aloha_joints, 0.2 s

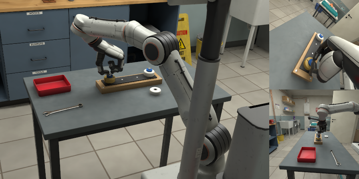R joints -24 36 64 -73 117 75, 680 132 74, -1 0 -100, 3 -100 0, 0, tips 24 52 154, 27 80 156, 9 62 100, -14 57 89, -30 56 81. Torso joints 376. Camera -654 622 791, 79 -37 -49, -39 -92 6
[-0.418, 0.630, 1.117, -1.277, 2.039, 1.301, 0.00, 0.024, 0.052, 0.154, 0.027, 0.080, 0.156, 0.009, 0.062, 0.100, -0.014, 0.057, 0.089, -0.030, 0.056, 0.081, 0.376]

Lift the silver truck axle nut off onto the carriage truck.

[-0.418, 0.627, 1.121, -1.276, 2.034, 1.302, 0.00, 0.025, 0.059, 0.152, 0.027, 0.076, 0.154, 0.009, 0.062, 0.097, -0.014, 0.057, 0.085, -0.029, 0.057, 0.077, 0.376]
